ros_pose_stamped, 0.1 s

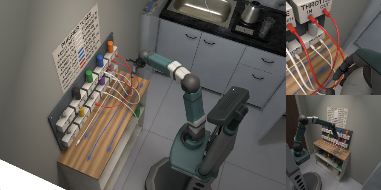R 558 -207 1125, 14 47 -87, 29 -86 -42, 10, tips 18 29 106, 18 65 108, 6 43 74. Base. Camera 115 889 2517, 18 -57 -80, -92 -38 6
pose: {position: {x: 0.5579, y: -0.2066, z: 1.1247}, orientation: {x: -0.959, y: -0.125, z: -0.102, w: 0.233}}
gripper: {position: 0.0101}
thumb: {thumb_x: 0.0176, thumb_y: 0.0291, thumb_z: 0.1061}
index: {index_x: 0.0175, index_y: 0.0652, index_z: 0.1075}
middle: {middle_x: 0.0060, middle_y: 0.0433, middle_z: 0.0741}
base: {forward: 0.0000, left: 0.0000, turn_left: 0.000}

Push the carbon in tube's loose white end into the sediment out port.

pose: {position: {x: 0.5038, y: -0.1843, z: 1.0954}, orientation: {x: -0.945, y: -0.225, z: -0.021, w: 0.238}}
thumb: {thumb_x: 0.0176, thumb_y: 0.0292, thumb_z: 0.1061}
index: {index_x: 0.0176, index_y: 0.0650, index_z: 0.1076}
middle: {middle_x: 0.0057, middle_y: 0.0436, middle_z: 0.0738}
